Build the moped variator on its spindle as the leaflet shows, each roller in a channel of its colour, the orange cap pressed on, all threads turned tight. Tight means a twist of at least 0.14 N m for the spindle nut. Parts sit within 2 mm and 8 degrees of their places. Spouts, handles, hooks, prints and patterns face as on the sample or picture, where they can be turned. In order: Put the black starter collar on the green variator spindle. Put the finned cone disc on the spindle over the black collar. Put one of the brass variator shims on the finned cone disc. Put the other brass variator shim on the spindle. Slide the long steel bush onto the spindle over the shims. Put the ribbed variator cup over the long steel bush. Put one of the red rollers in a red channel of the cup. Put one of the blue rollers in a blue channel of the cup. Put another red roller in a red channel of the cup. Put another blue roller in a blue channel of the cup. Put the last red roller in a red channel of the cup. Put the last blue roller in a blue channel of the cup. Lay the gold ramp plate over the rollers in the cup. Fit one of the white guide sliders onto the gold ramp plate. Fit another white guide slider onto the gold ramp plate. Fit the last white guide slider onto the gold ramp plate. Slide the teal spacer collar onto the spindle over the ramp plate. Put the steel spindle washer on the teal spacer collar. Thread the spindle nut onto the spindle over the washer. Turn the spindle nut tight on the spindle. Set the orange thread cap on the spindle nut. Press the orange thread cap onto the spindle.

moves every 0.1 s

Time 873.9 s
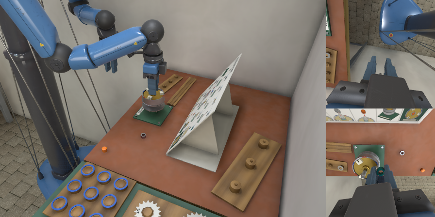C538 R492639455500600500480500402020e415601446 L443650509500600500408500540024e398599575

R498495536500491500500
R499501523501494500500
R499503511
hold
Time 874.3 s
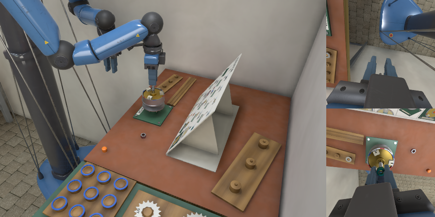C538 R492638467500600500490500401020e416601449 L443650509500600500408500540024e398599575

hold
L500500500
hold
hold
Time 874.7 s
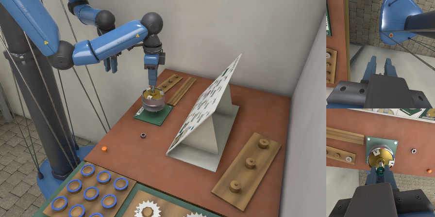C538 R492638466500600500489500401020e416601449 L443651509500600500408500540024e398599575

R501500500
R501502499
R500504499
R500506499
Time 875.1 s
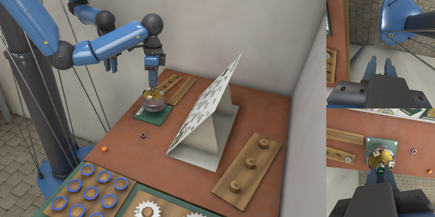C538 R492639466500600500489500401020e416601449 L443651509500600500408500540024e398599575

R500506500
R500507500
R500507500
R500507500
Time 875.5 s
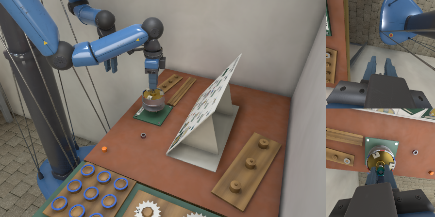C538 R492643466500600500489500401020e416601449 L443651509500600500408500540024e398599575

R500507500
R500507500
R500507500
R499507500
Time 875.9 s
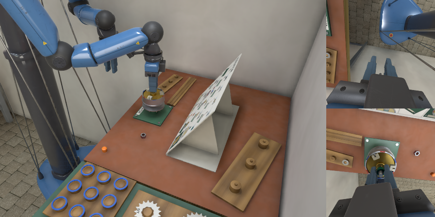C538 R492646466500600500489500401020e415601449 L443651509500600500408500540024e398599575

R500506500
R500505501
hold
hold
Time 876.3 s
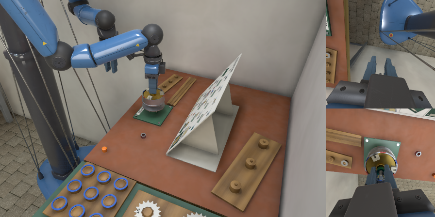C538 R492648466500600500489500401020e414602449 L443651509500600500408500540024e398599575

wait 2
R500502500
R500503500
R500503500
R500503500
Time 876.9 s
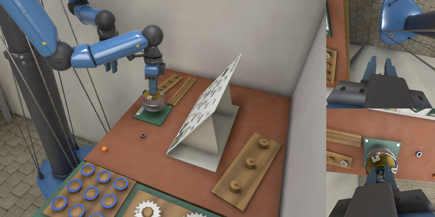C538 R492649466500600500489500401020e414602449 L443651509500600500408500540024e398599575

R500502500
hold
hold
R500500500500500500513
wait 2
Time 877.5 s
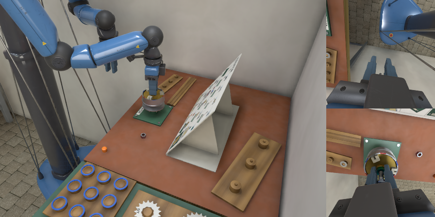C538 R492649466500600500489500401024e414602449 L443651509500600500408500540024e398599575

hold
hold
R500500500
R500496500 L501500504500498500500
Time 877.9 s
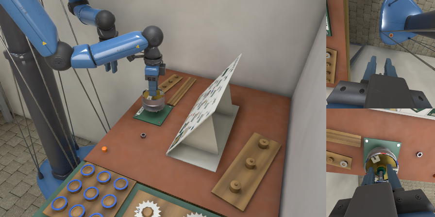C538 R492649466500600500489500401033e414602449 L443651509500600500408500540024e398599575

R500488500 L504500512500494500500
R500476504500499500500 L505500518500492500500
R501464510500498499500 L505499519500491500500
R501471522500495499507 L504499514500493500500
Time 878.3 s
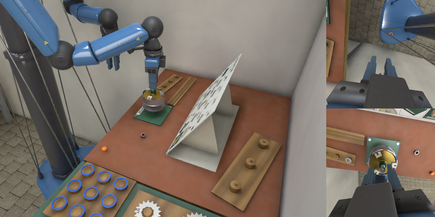C538 R492639468501600500491500400033e416601450 L445650516500600500405500530024e391597575

R502492536500492500500 L502500507
R503513543500489501500
R503529540500488501500
R504537535500489500500
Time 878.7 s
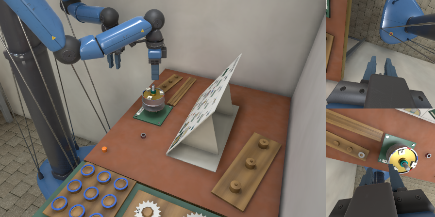C538 R493643485500600500506500400040e420599456 L445651518500600500404500527024e390597575

R503541532500489500500
R503542530500489500500
R503542528501490500500
R503535524501492500500
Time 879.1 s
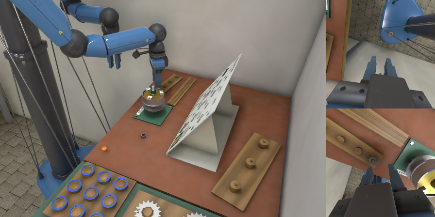C538 R495661499500600500522500402040e424595462 L445650518500600500404500527024e390597575

R502524517500494500500
R501514509500496500500
hold
R500501500
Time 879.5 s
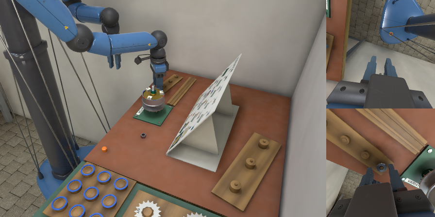C538 R496668504499600499529500404040e427593466 L446651518500600500404500527024e390597575

hold
hold
hold
R501501500
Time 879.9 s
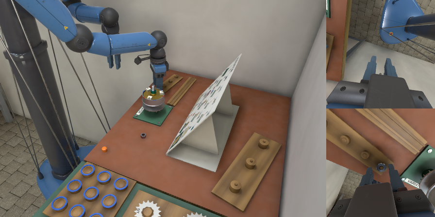C538 R496668504500600500528500404040e427593466 L445651518500600500404500527024e390597575

R502502499
R502503499
R501505499
R500507500
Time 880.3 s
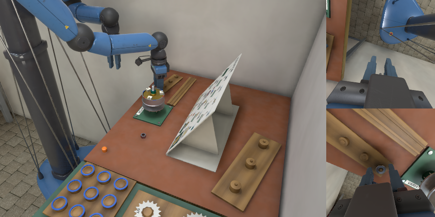C538 R496670503500600500528500404040e428592466 L445651518500600500404500527024e390597575

R500507500
R499504500
hold
R500500500500500499460
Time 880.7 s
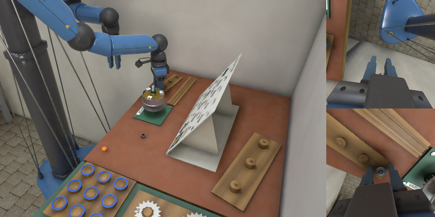C538 R496672503500600500528500404040e429592466 L445651518500600500404500527024e390597575

hold
hold
hold
hold
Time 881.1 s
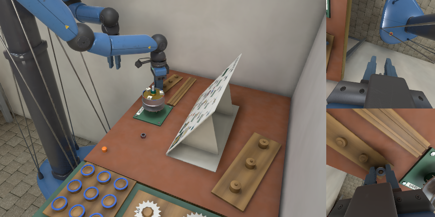C538 R496672503500600500528500404025e429592466 L445651518500600500404500527024e390597575

hold
hold
hold
R499491500
R499481498
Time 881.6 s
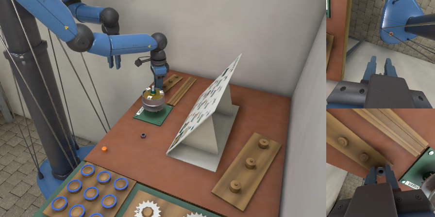C538 R496669503501600500528500404025e428593466 L446651518500600500404500527024e390597575

R499472490
R498465480
R496462470500500501500
R496461464
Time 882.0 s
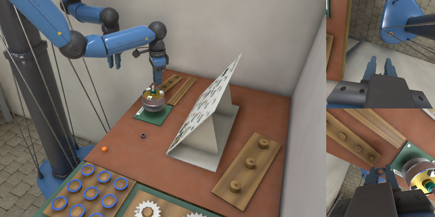C538 R495654493500600500528500404025e423596461 L445651518500600500404500527024e390597575

R496461461
R496464460
R495471457
R495479456
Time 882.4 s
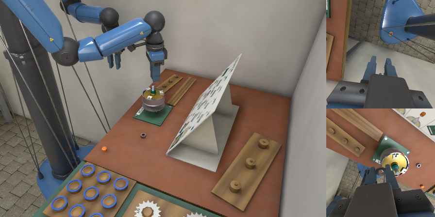C538 R493639475500600500528500404025e419599453 L445651518500600500404500527024e390597575

R496490464
R497500475
R499503488
R500501496
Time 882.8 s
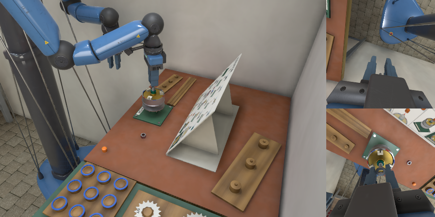C538 R492639466500600500528500404025e417601449 L445650518500600500404500527024e390597575

hold
hold
R500502501
R500504500
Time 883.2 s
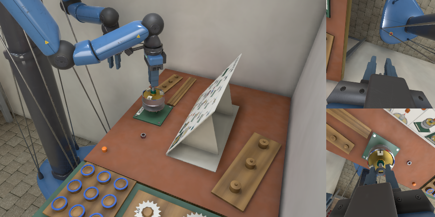C538 R492639466500600500528500404025e417601449 L445651518500600500404500527024e390597575

R500506500
R500507500
R500508500
R500509500
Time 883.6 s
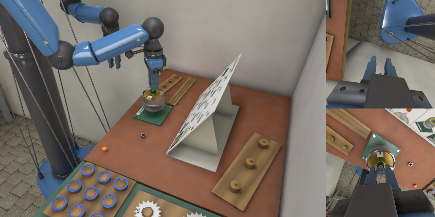C538 R492643466500600500528500404025e416601449 L445651518500600500404500527024e390597575

R499511500
R499512500
R500510500
R500506500
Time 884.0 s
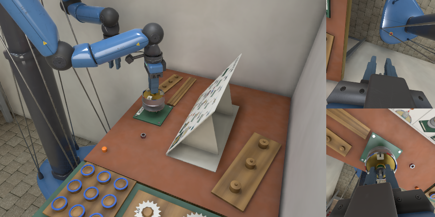C538 R492647466500600500528500404025e415601449 L445651518500600500404500527024e390597575

R500503501
R499501502
R499501500
R499501498
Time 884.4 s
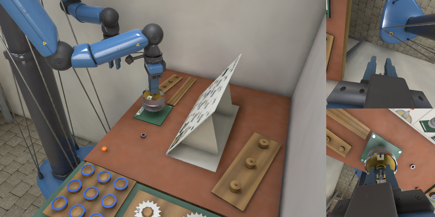C538 R492648466500600500528500404025e415601449 L446651518500600500404500527024e390597575

R501500498
R502500500500500500500
R500500501
R498500501
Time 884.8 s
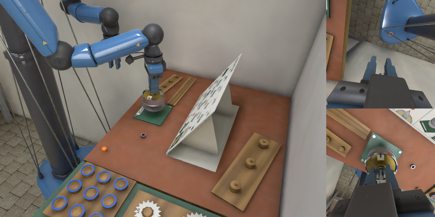C538 R492648466500600500528500404025e415601449 L445650518500600500404500527024e390597575

R499500499
R500500497
R501500499
R502500501
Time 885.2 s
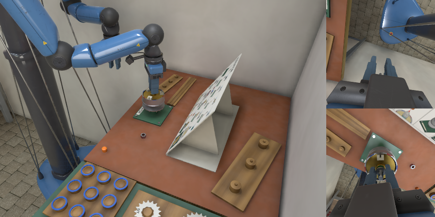C538 R492648466500600500528500404025e415601449 L445651518500600500404500527024e390597575

R501500501
R499500500
hold
hold
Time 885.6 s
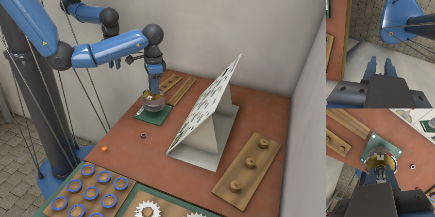C538 R492648466500600500528500404025e415601449 L446651518500600500404500527024e390597575

hold
R500500500500500500513
hold
hold
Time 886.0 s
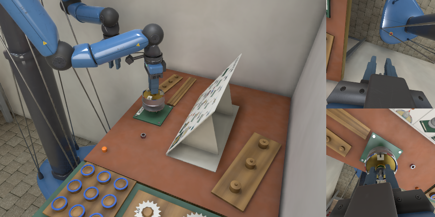C538 R492648466500600500528500404025e415601449 L445651518500600500404500527024e390597575

hold
hold
hold
R499495500
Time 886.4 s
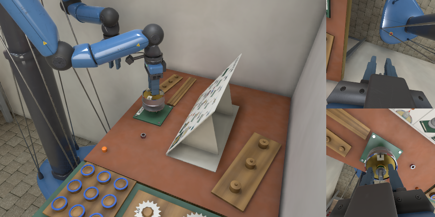C538 R492648466500600500528500404038e415601449 L446651518500600500404500527024e390597575

R499487500
R499478495500500499500
R496470485501501497500
R491478473501502498496
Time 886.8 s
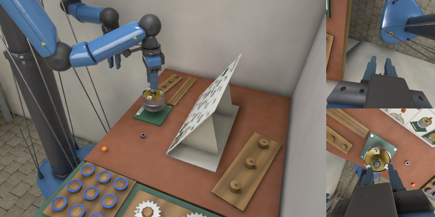C538 R491637462503600501527500404038e414602448 L446651518500600500404500527024e390597575

R486497461500502501500
R485516457499503502500
R489530461499503501500
R493539467499503501500
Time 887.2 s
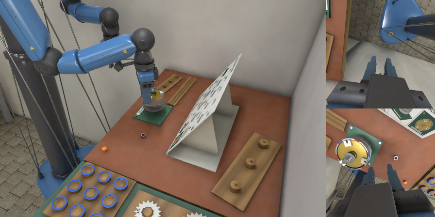C538 R485646444501600501523500403034e407604443 L445650518500600500404500527024e390597575

R494543472500503501500
R495545474500503500500
R496544475499503500500
R497536479
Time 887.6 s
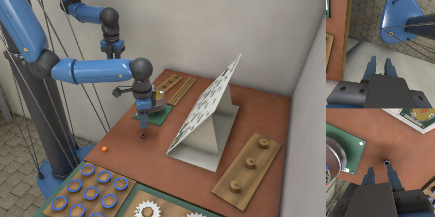C538 R483665433499600500519500402034e404605441 L445651518500600500404500527024e390597575

R497525485
R498514492500501499500
R499505497
hold
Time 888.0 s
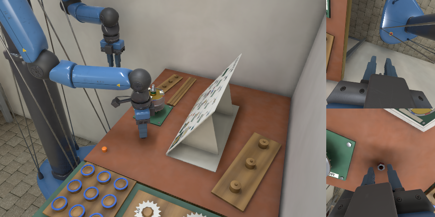C538 R483671430500600501518500402034e403605440 L445651518500600500404500527024e390597575

hold
hold
R501501500
R503503499
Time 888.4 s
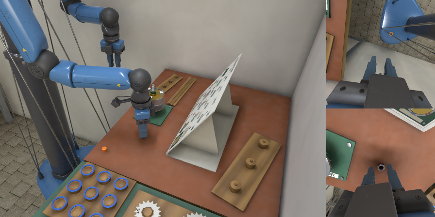C538 R483671430500600500518500402034e403605440 L445651518500600500404500527024e390597575

R502505499
R501508500
R500510500
R500509500
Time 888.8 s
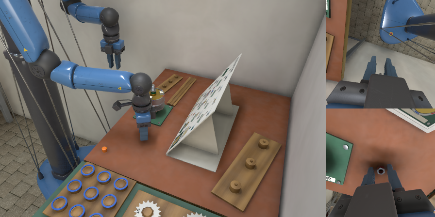C538 R483675430500600500518500402034e404604440 L445651518500600500404500527024e390597575

hold
R500501500
R500500500500500500466
hold
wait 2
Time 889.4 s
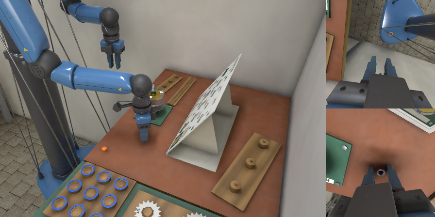C538 R483676430500600500518500402034e405604440 L445651518500600500404500527024e390597575

hold
hold
hold
hold
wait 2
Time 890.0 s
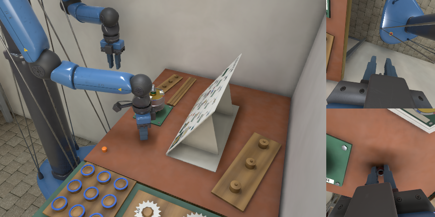C538 R483676430500600500518500402018e405604440 L445651518500600500404500527024e390597575

R500492500
R500484502
R502475507500497500500
R504469513500494501500
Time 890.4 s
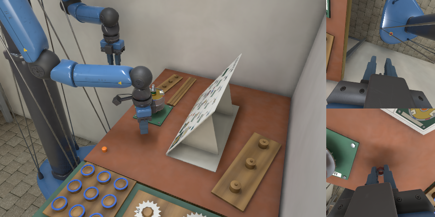C538 R484667432501600500522500402018e404605440 L445651518500600500404500527024e390597575

R506465521500491501500
R508463527500488500500
R510463530500487500500
R509464531500487500500
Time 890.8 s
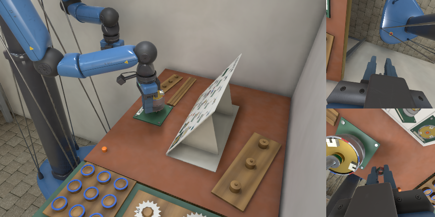C538 R488651444500600500539500408018e407604442 L445651518500600500404500527024e390597575

R509464531500486500500
R509466533500485501500
R508473536501485500500
R506482537501486499500
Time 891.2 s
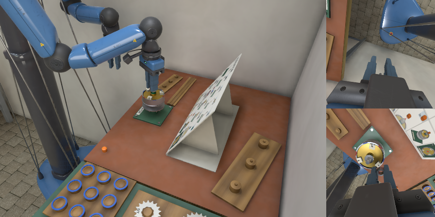C538 R491638459501600500558500419018e414602447 L446651518500600500404500527024e390597575

R503493529500490500500
R501501519500494501500
R500503509
hold
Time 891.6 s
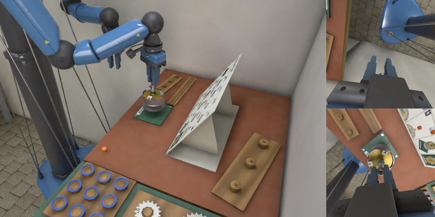C538 R492638466500600500565500424018e417601450 L445651518500600500404500527024e390597575

hold
hold
hold
R500503500500499500500
